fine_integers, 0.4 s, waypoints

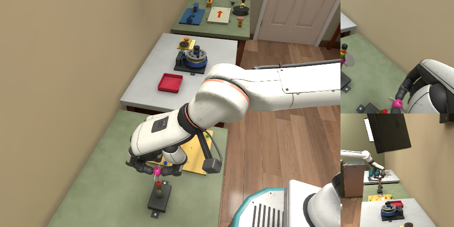R 589 181 873, -1 -1 -100, 98 22 -1, 6, tips 24 46 155, 25 83 157, 9 63 91, -14 60 81, -31 58 74. Camera 446 438 1373, 27 -66 -70, -93 -36 -1
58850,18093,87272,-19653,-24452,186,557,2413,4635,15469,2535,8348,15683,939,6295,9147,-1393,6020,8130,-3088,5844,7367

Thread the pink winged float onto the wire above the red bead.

58964,18090,83844,-19672,-24457,155,0,2433,5002,15354,2552,7948,15547,937,6316,9205,-1407,6051,8115,-3040,5845,7360
